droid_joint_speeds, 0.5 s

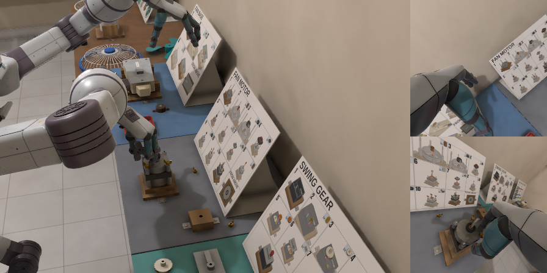R joints 148 22 -103 124 78 -105 138, 609 8 121, 4 -3 -100, 77 -64 5, 19, tips 21 30 153, 23 84 154, 9 54 93. L joints 119 66 -47 108 75 -97 34, 709 398 321, 0 0 -100, -100 0 0, 119, tips 22 14 152, 30 -130 154, 6 -130 154. Torso joints 291. Camera 737 -1276 1004, 3 84 -54, 100 -5 -2

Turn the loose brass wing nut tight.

[0.03, 0.04, -0.01, 0.09, 0.03, 0.00, 0.04, 0.82, 0.000, 0.000, 0.000, 0.000, 0.002, 0.001, 0.000, 0.000, 0.000, 0.00, 0.00, 0.00, 0.00, 0.00, 0.00, 0.00, 0.00, 0.000, 0.000, 0.000, 0.000, 0.000, 0.000, 0.000, 0.000, 0.000, -0.002]
